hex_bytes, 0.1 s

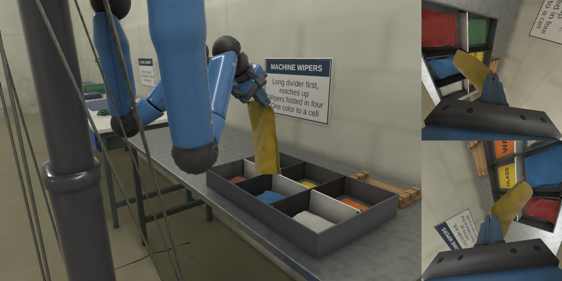R 161 168 955, 54 73 43, -63 68 -37, 3. L 108 169 1040, 68 72 17, 63 -68 38, 2. Base. Camera 512, -1 29 96, 100 5 0

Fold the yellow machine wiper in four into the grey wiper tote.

800800800800800800FFF800800800800800800FFC84571E7FC
